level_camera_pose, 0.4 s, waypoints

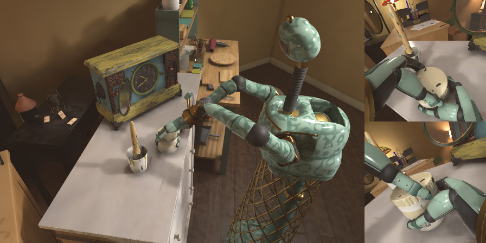R -66 731 753, -23 34 -91, -97 0 24, 69, tips 12 -4 105, 18 78 107, 3 78 107. L -61 682 756, -34 87 37, 76 2 65, 72, tips 13 4 105, 18 -81 105, 4 -81 105. Camera 760, 0 64 77, 100 0 0
R484683438477534409403500524069t500500500i500500500m500500500 L485671439466587537576502565072t500500500i500500500m500500500

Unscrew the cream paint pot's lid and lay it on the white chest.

R483683439477534409403500524054t504546496i500472500m500485498 L484670439451587506518504598057t501469500i499524499m500515499
